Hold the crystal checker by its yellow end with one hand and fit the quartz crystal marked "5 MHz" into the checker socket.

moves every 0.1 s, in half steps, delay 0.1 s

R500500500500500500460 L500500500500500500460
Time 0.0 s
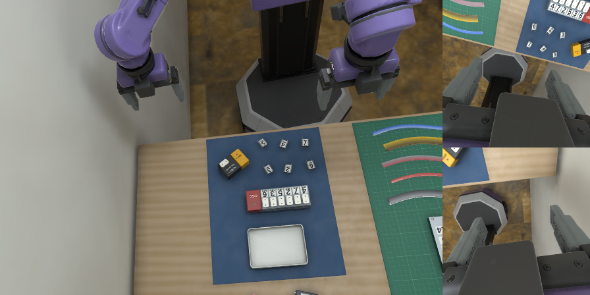C565 R441676360500600500401500487094e491596423 L540657341500600500401500487094e585619410

R510504498500498500460 L499510496498502507460
R525512497500496500460 L497524491495502517460
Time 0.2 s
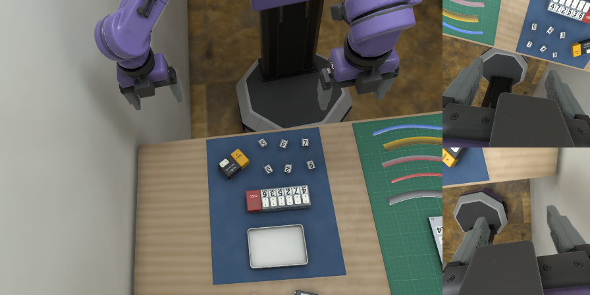C565 R441676360500600500401500487055e491596423 L540657341499600500401499487061e585619410

R545522496500492500477 L496540484491504529469
R564530496500488500500 L497548480490504536500
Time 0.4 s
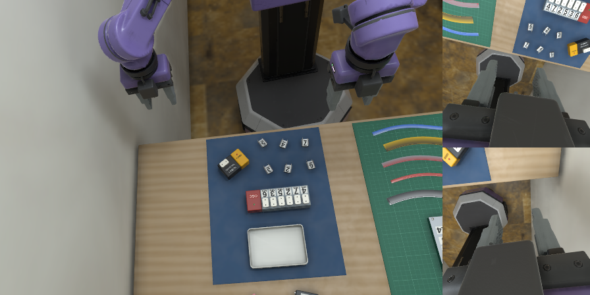C565 R443677359500600500401500485033e492596423 L539660340494600499401494488039e587619410

R581538494500484500500e515496518 L496552476488504538500
R595544491500480500500e502492523 L494554477489504540500
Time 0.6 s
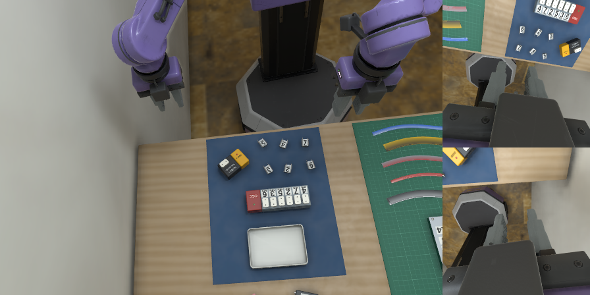C565 R452681359500600500402500480032e495596424 L539665338480598495403480490030e597619409

R603550490500480500500e492488520 L492554477487506541500
R607554491500478500500e486490514 L494552477487506541500
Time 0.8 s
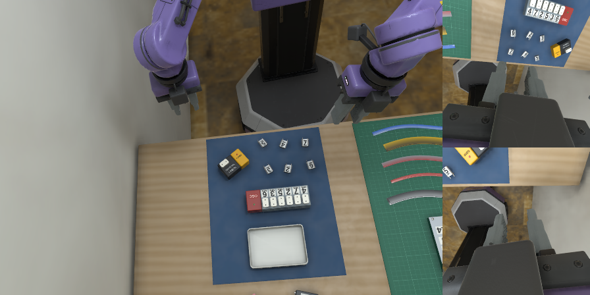C565 R458684358500600500403500475032e495596425 L538669336472596493405471491030e601619409

R612554491500478500500e486494503 L496552476487506541500
R614554490499478498500e487498494 L496552476488504543500
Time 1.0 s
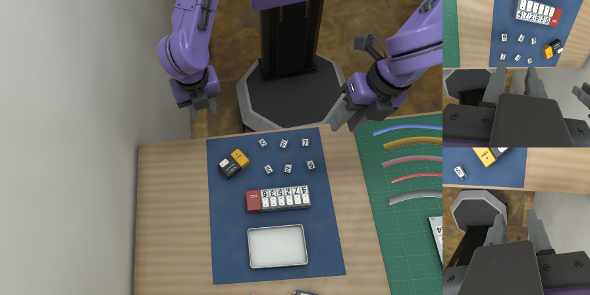C565 R468689357499600500405499469032e494595427 L538674334460591490409459494030e608622408

R609554490499478498500e488504485 L494552477488504543500
R603556490499478498500e496508476 L494552477488504543500
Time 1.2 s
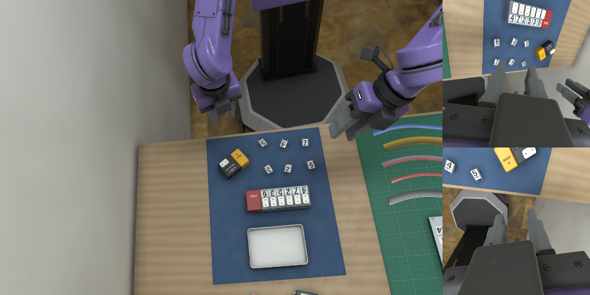C565 R480695356499600500408500461032e493595426 L537679332446583487417445498030e617629407

R588558491499480498500e495514470 L496550478489506540500
R572562493499484498500e495516463 L496548478488506538500
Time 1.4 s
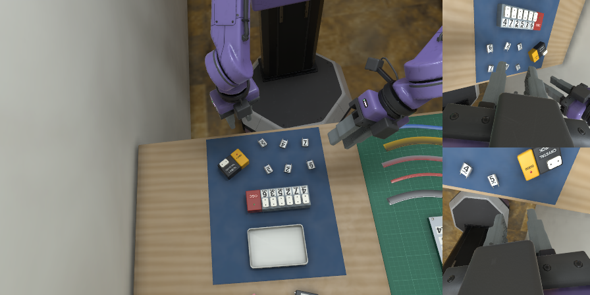C565 R487699355499600500410500456032e493595425 L537683330438577485422437501030e619632406

R549564495499486498500e494520462 L498542482491504533500
R529562498499488498500 L496536484491502529500
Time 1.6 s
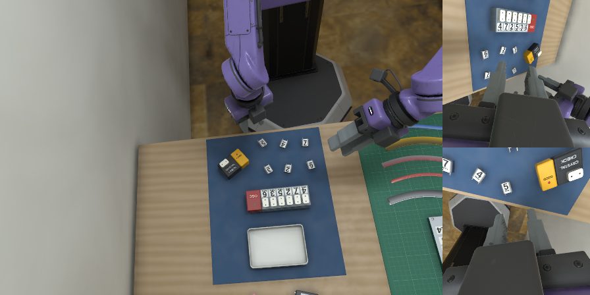C565 R493705355500600500412500452032e493597421 L536687328429569484430429504030e623639405

R513554500500490500500 L498522490494502519500
R504544501500492500500
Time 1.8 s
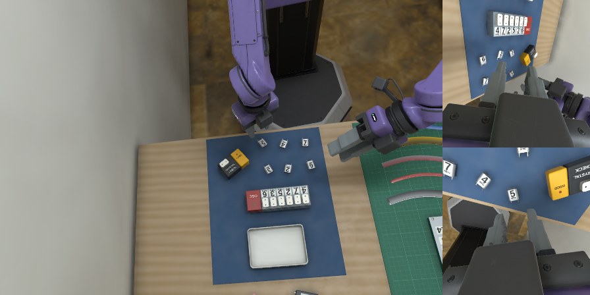C565 R495710354500600500414500449032e492599418 L536690327424562483436423506030e626645404

R500528500500494500500
R498514501 L500500500
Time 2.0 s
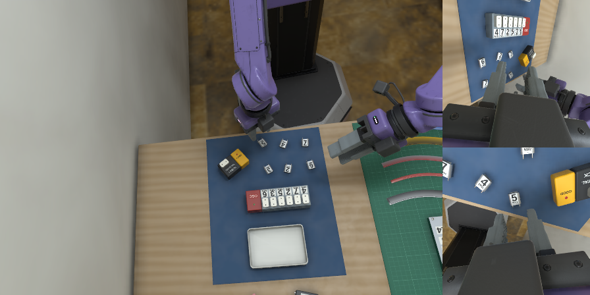C565 R496714354500600500416500446032e493601414 L536691327422560483438422507030e627648404

hold
hold
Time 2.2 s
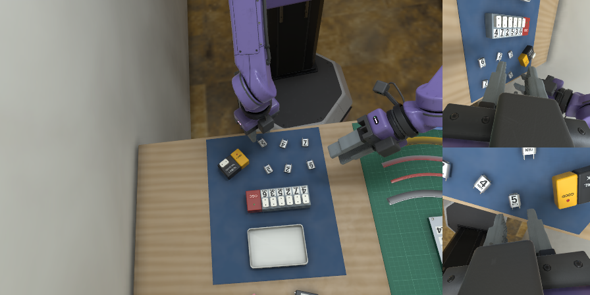C565 R496715354500600500416500446032e492601414 L536691327422560483438422507030e627648404

hold
R500512500498500501497
R500526500498500501496
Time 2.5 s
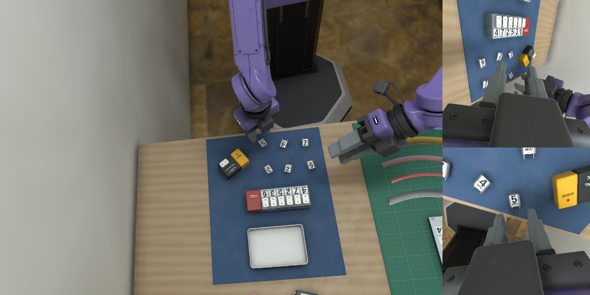C565 R496715354500600500416500446032e492601414 L536691327422560483438422507030e627648404

R500538500
R500538500500502500497
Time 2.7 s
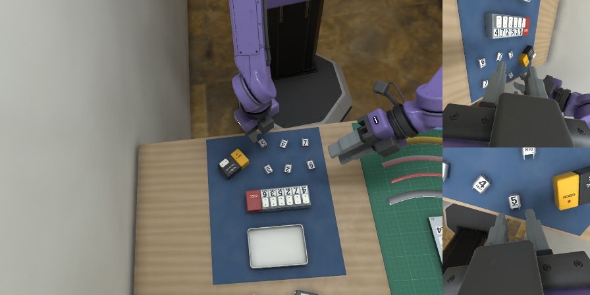C565 R496717354500600500416500446028e493602413 L536691327422560483438422507030e627648404

R500532500
R500524500
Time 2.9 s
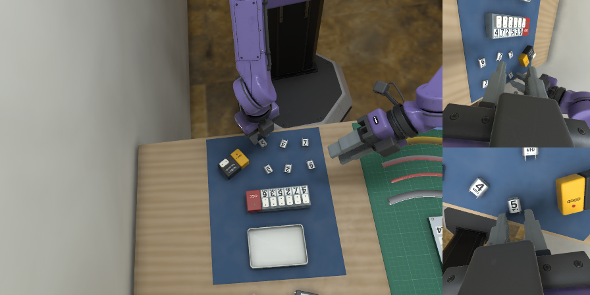C565 R496721354500600500416500446025e493604411 L536691327422560483438422507030e627648404

R500514500499500498500
hold
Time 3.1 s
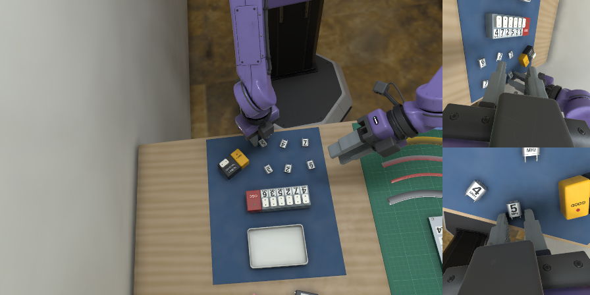C565 R496723354500600500416500447025e493605410 L536691327422560483438422507030e627648404

hold
R500500500500500500497
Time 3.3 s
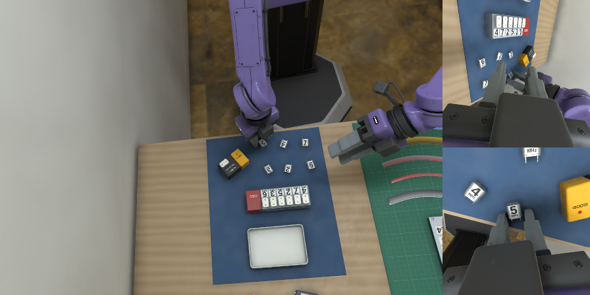C565 R496724354500600500416500446025e493605409 L536691327422560483438422507030e627648404

R500500500500500500496
hold
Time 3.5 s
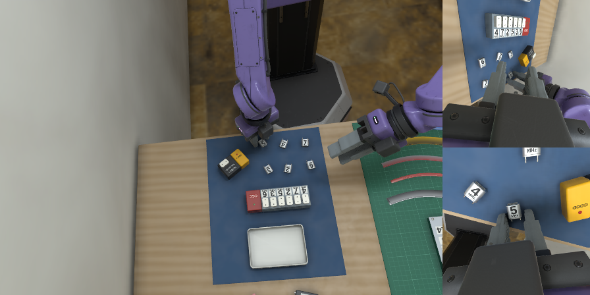C565 R496724354500600500416500446022e493605409 L536691327422560483438422507030e627648404

R500500500500500500497
hold
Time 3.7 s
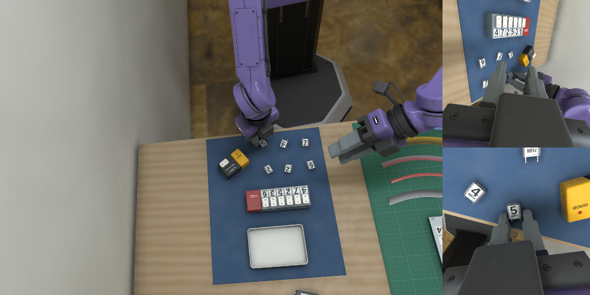C565 R496724354500600500416500446019e493605409 L536691327422560483438422507030e627648404

R500500500500500500497
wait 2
R500500500500500500496
R500500500500500500509
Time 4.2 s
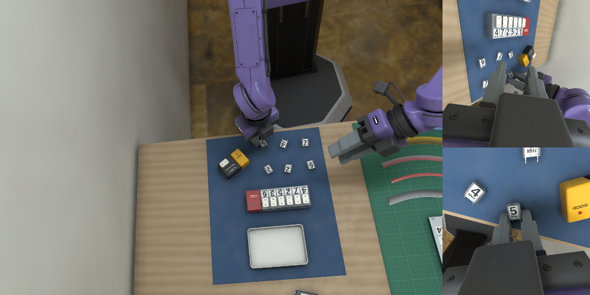C565 R496724354500600500416500446018e493605409 L536691327422560483438422507030e627648404

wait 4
R501480502500500500490
R502458499499498496500
R507434495495492487500
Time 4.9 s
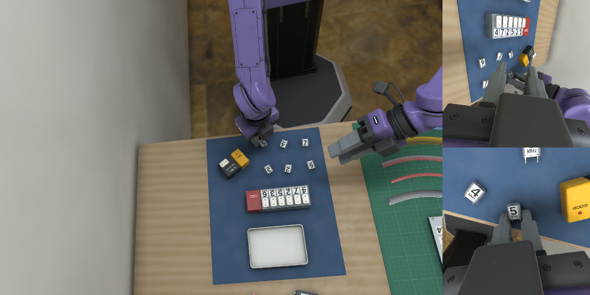C565 R496723354500600500416500446018e493605409 L536691327422560483438422507030e627648404

R514424491492486473500
R525428476490482466500
